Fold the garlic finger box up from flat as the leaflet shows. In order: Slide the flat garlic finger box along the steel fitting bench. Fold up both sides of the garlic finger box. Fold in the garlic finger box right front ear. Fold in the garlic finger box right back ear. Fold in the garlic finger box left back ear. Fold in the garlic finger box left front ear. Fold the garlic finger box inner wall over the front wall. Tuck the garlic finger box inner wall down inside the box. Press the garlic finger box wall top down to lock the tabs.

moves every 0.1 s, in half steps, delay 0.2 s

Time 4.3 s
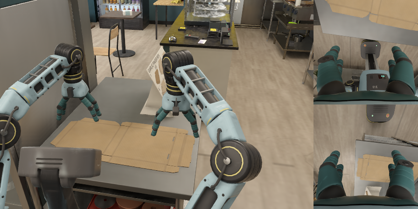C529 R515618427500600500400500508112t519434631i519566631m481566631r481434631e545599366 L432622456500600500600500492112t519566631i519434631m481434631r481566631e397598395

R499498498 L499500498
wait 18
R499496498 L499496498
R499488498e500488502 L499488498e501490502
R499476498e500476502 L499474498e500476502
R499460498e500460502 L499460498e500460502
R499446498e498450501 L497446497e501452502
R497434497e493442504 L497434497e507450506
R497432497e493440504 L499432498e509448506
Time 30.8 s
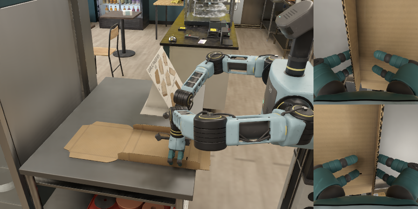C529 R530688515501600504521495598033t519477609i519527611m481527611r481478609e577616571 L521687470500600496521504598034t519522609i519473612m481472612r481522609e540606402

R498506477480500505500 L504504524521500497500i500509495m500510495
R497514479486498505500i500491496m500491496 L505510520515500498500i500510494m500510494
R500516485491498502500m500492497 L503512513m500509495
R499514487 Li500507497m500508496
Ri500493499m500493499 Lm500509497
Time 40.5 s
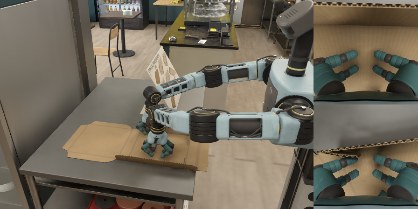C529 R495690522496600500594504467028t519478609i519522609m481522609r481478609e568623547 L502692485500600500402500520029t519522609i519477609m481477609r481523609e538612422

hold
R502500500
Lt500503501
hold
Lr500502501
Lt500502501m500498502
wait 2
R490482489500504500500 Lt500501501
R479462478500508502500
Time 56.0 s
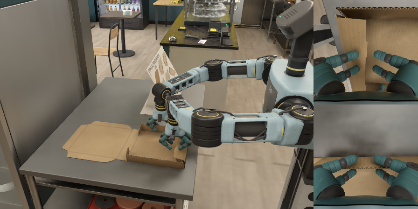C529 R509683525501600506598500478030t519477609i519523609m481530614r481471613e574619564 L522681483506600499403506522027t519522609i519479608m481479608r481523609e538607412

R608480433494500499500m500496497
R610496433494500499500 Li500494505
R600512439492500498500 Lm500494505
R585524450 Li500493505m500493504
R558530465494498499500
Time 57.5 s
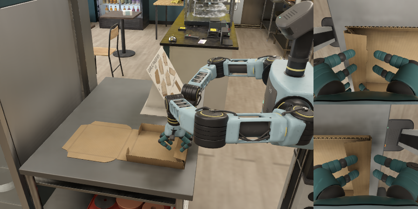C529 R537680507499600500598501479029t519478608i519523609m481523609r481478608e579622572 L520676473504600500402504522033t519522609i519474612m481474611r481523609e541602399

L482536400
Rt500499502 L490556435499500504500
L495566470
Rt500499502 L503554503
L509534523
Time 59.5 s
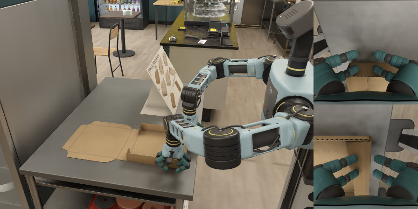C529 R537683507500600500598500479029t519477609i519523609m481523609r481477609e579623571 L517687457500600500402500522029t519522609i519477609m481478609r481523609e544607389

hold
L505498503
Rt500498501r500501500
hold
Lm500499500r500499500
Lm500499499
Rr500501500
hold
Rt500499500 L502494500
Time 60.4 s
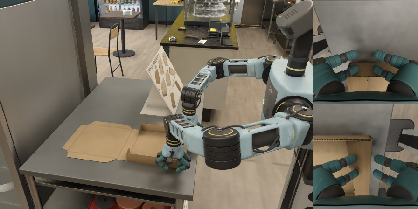C529 R537684507500600500598500479030t519477609i519523609m481523609r481477609e579623571 L517687457500600500402500522029t519522609i519477609m481477609r481522609e544607390

L500460494
L498428491
Rt500500501 L514424516
L535444548
L554472578m500501500r500501500
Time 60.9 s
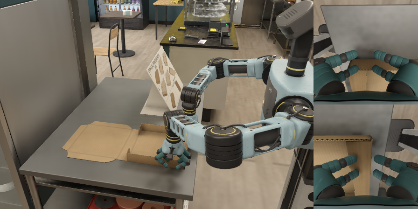C529 R537684507500600499598500479030t519477609i519523609m481523609r481478609e579623571 L517679457500600500402500522029t519522609i519477609m481477609r481522609e545604388

L562492590
Rt500501500 L559512583
L550526571
R504504501 L534546546
R504506501 L519560523
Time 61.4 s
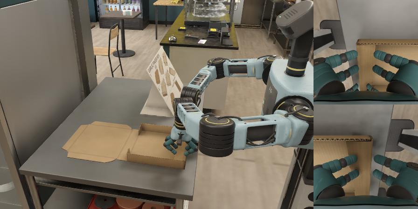C529 R537684507500600500598500479030t519477609i519523609m481523609r481478609e579623571 L528677472500600500402500522029t519522609i519477609m481478609r481523609e541603399

R502514500 L508554510
R500526502 L501540502i500501500r500499500
R500532502t500502499i500497498m500497498r500503499 L502530500e498510508
R501532502t500504498i500493497m500493497r500506498 L502530500e498508508
R504528501t500503499i500495498m500495498r500504499 L502526499t500497499i500505497m500504498r500496498
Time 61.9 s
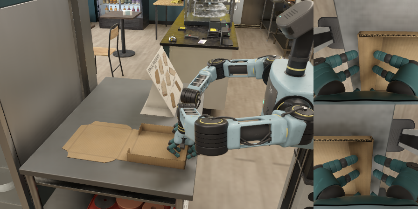C529 R537686507500600499598500479029t519478609i519523609m481523609r481479608e579624571 L530686475500600500402500522028t519522608i519478609m481478609r481522609e539608403

R506524500i500497499m500497499r500502500 L505522497
R506520500 L506514500i500504498m500504498r500496498
R506516500 L506510500i500503499m500503499r500497499
R506510500 L504508499t500498500i500503500m500504500r500497500
Li500503499m500504499r500497499
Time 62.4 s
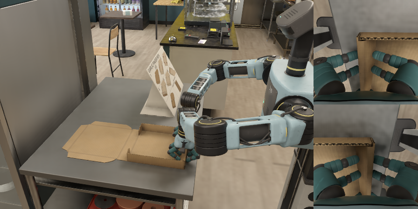C529 R537690507500600499598500479021t519481608i519519607m481519607r481482606e579626571 L530690475500600500402500522021t519519607i519482607m481481607r481519607e539609404

Rt500501500i500498500m500498500r500502501 Lt500497499i500504499m500504499r500496499
L502502499t500497499i500504499m500504498r500495499
Rt500502500i500498500 Lt500496499i500505499m500505498
Ri500498500m500498500r500502501 Li500505498r500495498
R504502499i500497499m500497499r500503500 L504502499i500506498m500506497r500494498
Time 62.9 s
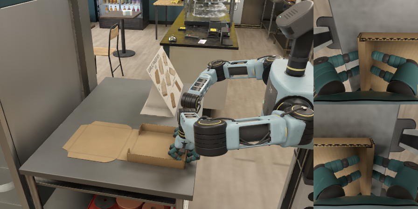C529 R538691507500600499598500479019t519482607i519517607m481517607r481483606e579626571 L530691475500600500402500522017t519517607i519484607m481484607r481517607e539609404

R506502500t500502499r500504499 Lt500496498i500506497m500507496r500494497
Ri500496498m500496498 L507502498i500507497r500493497
R506502500t500502499r500505499 Li500507496m500507495r500493496
Ri500495497m500496497r500505498 Lt500495497m500508495r500492496
Rt500503499m500495497r500506498 Li500507496
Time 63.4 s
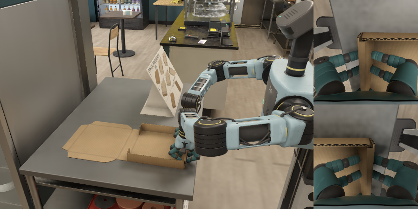C529 R538691507500600499598500479017t519483607i519516607m481516607r481484606e580626571 L531691475500600500402500522015t519516607i519485607m481485607r481516607e539609404

Ri500494497 Li500508495m500509494r500491495
Rt500503498i500494496m500494497r500507497 Lt500494497
Rt500503498i500493496m500494496 Lt500494496i500509494m500510493r500490494
Rm500493496r500508496
Rt500504498i500493495 Lt500493496i500510494m500511492r500489494
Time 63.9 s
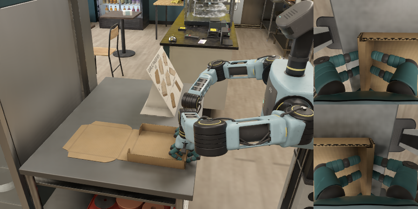C529 R538691507500600499598500478016t519484607i519516607m481515607r481484606e580626571 L531691475499600500402499522015t519516607i519485607m481485607r481516607e539609403

Ri500492495m500493495r500509495
Rt500504497i500492494m500492494 Lt500493495i500511493m500511491r500488493
Rt500504497i500491494r500510494
Rm500492495 Lt500494496m500512491r500489493
Rt500504497i500492494m500492495 Lt500494496i500510493m500511491
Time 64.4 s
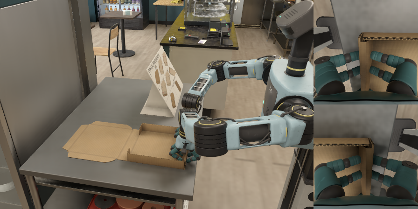C529 R538691507500600499598500478012t519485606i519514606m481514606r481486605e580626571 L531691475500600500402500522011t519514606i519487606m481487606r481514606e539609403

Ri500492494r500508495 Li500510493m500511491
Rt500504497m500493495r500508495 Lt500494496i500510493m500511491r500490494
Ri500493495r500508495 Lm500510491r500490493
Rr500508495 Lt500495496m500509492r500491494
Rt500508496i500490495m500490495r500512494 Li500506495m500508493
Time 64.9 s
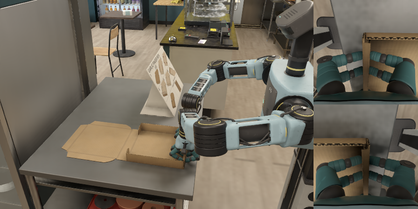C529 R538691507500600499598500478006t519488606i519510604m481510604r481489603e579626571 L531691475500600500402500522004t519511606i519491604m481491604r481511605e539609404

Rr500513494 Li500506496
Ri500489494m500490494r500513493
Rt500507495i500488492m500489492r500513491
Ri500488491r500514490
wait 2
Lt500498498i500504498m500504497r500495497
Lt500499500i500501500m500501500r500499500
Lt500502500i500498500m500498500r500502500
hold
L502488500
L500462500
L500436500m500501499
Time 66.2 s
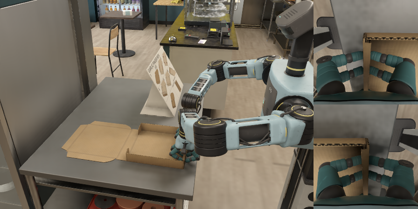C529 R538691507500600499598500478003t519490606i519509605m481509605r481490605e580626571 L531691475500600500402500522008t519513606i519489605m481489604r481513605e539609404

L500420498i500501499
R502500500502500500500 L507426498r500499500
L517454496i500499500m500501500r500500501
L522486495t500501501i500497502m500497503r500501502
L517510496t500502502i500496504m500496504r500503503
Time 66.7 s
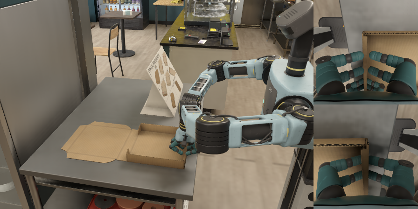C529 R538691507500600499598500478003t519490606i519509605m481509606r481490605e580626571 L531679475500600500402499522008t519514606i519489604m481489604r481513605e540603401

Rt500504497i500493495m500493495r500508494 L511522499m500496505r500503503
Rt500501500i500499500m500499500r500501500 L506528500t500502502i500497503m500497503
Rt500498500i500502500m500502500r500498500 L504524499m500498502
Rt500497500i500503500m500503500r500497500 L502516499
R502488499t500498499 Lr500501501
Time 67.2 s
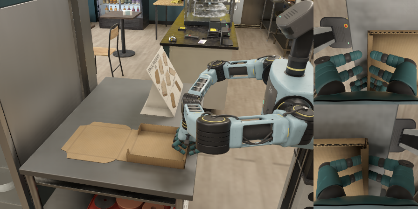C529 R538691507500600500598500478005t519489607i519510606m481510606r481490606e579626571 L534681474500600500402500522015t519516608i519485608m481485608r481515608e540605401

R502462499
R500436498 Lt500501502r500502502
R500420498
R507428498i500501500 Lr500502503
R517454496t500499501i500502501m500501501r500499501 Lt500502503r500503503
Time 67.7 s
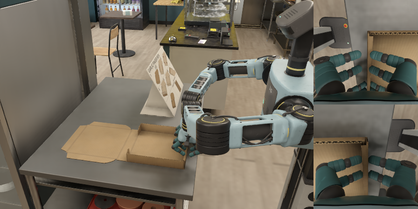C529 R538685507500600500598500478010t519486606i519513606m481513606r481487606e579623571 L533682474499600500402499522015t519515608i519484609m481485609r481515607e540605401

R522486495t500498502i500503502m500502502r500498503
R517510496 Lt500502503r500503504
R511524499i500502502m500502502r500498502 L502508499t500502503r500503504
R504532499t500499501r500498502 L502512499
R502532500 L502514499r500504504
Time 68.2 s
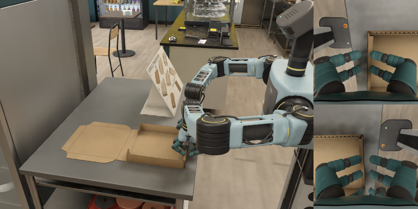C529 R541679506500600500598500478014t519485608i519515608m481514608r481485608e579622572 L534682474499600500402499522015t519516608i519484609m481485609r481515608e540605401

Rm500501501r500499501 Lt500501501
hold
Rt500498503r500497503 Lr500505506
Rt500497504r500497504 Lt500500499r500506506
Rr500496504 Lr500506507
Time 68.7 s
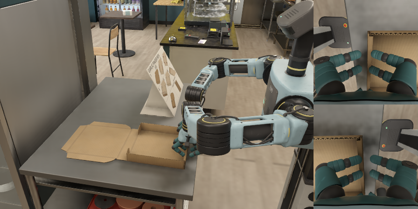C529 R541682506499600500598501478014t519486606i519516608m481516609r481486606e579623572 L534682474499600501402499522017t519517611i519484609m481485609r481515607e540605401

Rt500496505r500496505 Lt500499499
Rr500495505 Lr500507507
Rt500495506r500495506 Lt500499499r500507508
Rt500495506r500494506 Lt500499499r500508508
Rt500495506r500494506 Lr500508509
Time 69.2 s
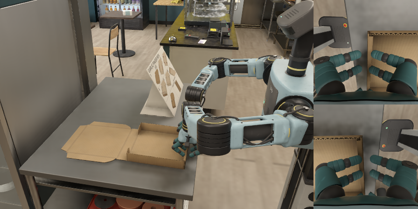C529 R541682506499600500598501478014t519486607i519516608m481516609r481486607e579623572 L534683474499600501402499522017t519517610i519484609m481485609r481515607e540606401

Rt500495506r500494506 Lt500499499
R502516500t500495506
Rt500494506r500494506 Lt500499499r500508508
R500512500 L500506500r500508508
R500492500 L500488500t500499500
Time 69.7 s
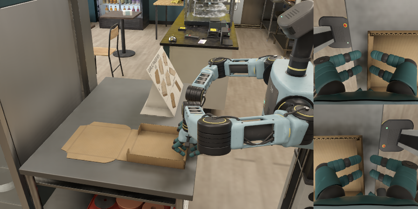C529 R541682506499600500598501478015t518485608i519516608m481516609r481485609e579623572 L534682474499600501402499522016t519516609i519484609m481485609r481516608e540606401

R500466502t500491505i500503501m500503500r500491505 L499462498t500502500i500497500m500496500r500512508
R497432512t500491504r500491504 L494428492t500503500
R498400522t500494499i500506501m500506500r500494499 L490396481t500506500i500494500m500494500r500504497e513450474
R509384535t500500496i500505500r500499496 L494382466r500498494e520444464
R517382546t500496500m500504500r500496500 L496382451t500506501i500494501m500495501r500499494
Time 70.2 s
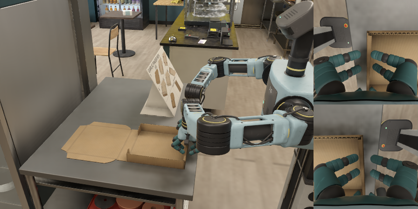C529 R540676507500600500598500478026t518476614i519518609m481518609r481477614e580619574 L532676473500600500402500522020t519518609i519482609m481482609r481526616e541602399

R523390553t500501499i500497497m500497497r500503498 L500390442i500496500
R525400556t500498499i500505501m500505501r500498499 L501400440t500504502i500496502m500495502r500502500
R525418548e528462534 L501418447i500497501
R521438538t500499499e523470524 L503438457
R514462524e515478514 L503462472m500499500r500501500e513488481
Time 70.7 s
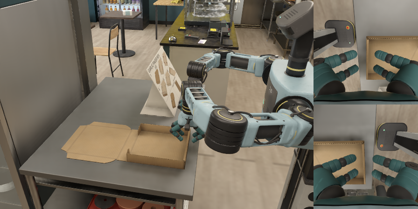C529 R543654516499600500598501478031t519475611i519522609m481522608r481476611e585610581 L531654464499600501402499522034t519525610i519475610m481475610r481525610e547593387

R507480512m500501501 Le506496491
hold
hold
hold
hold
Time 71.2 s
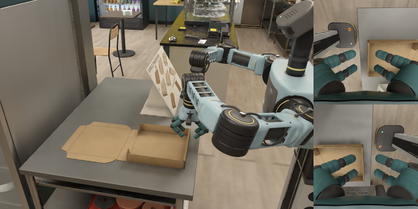C529 R545648520500600500598500478036t519474610i519526610m481526611r481474610e587608583 L532648459500600500402500522036t519526611i519474610m481474611r481526611e549592385

hold
hold
R504500499
hold
hold
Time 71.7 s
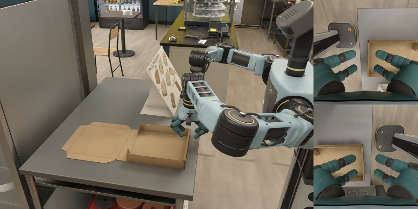C529 R545648520500600500598500478036t519474610i519526610m481526611r481474610e587608583 L532648459500600500402500522036t519526611i519474610m481474611r481526611e549592385

hold
hold
hold
hold
hold
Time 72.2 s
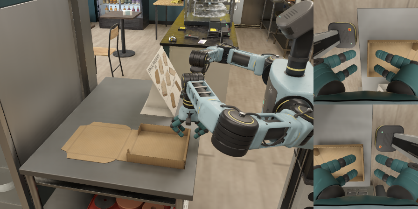C529 R546648520500600500598500478036t519474610i519526610m481526611r481474610e587608583 L532648459500600500402500522036t519526611i519474610m481474611r481526611e549592385

done
